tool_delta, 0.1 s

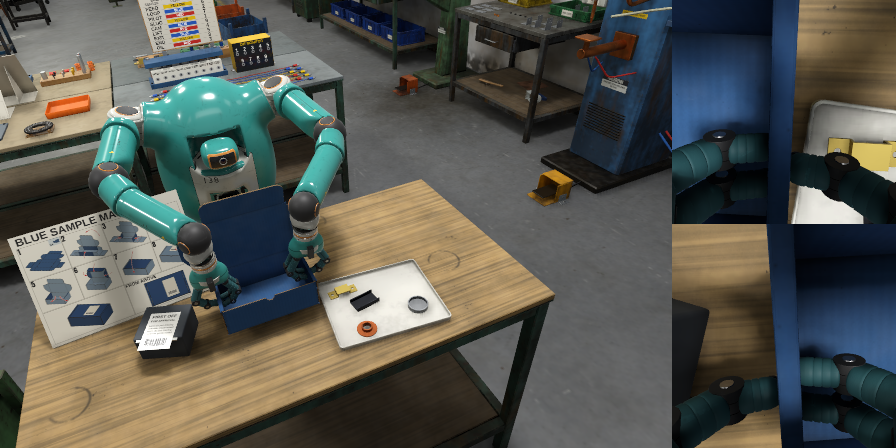R -356 836 819, 0 99 11, 93 -4 37, 4, tips 0 -9 129, 12 13 130, -12 13 130. L -135 834 909, -7 99 9, 93 3 37, 4, tips 0 9 128, 12 -12 130, -12 -12 130. Base. Camera 1739, -4 59 80, 100 7 0

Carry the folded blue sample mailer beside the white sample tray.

R497500519500500500496t500509493i500491496m500491496 L497500519500500500496t500490494i500508495m500508496 B500500500
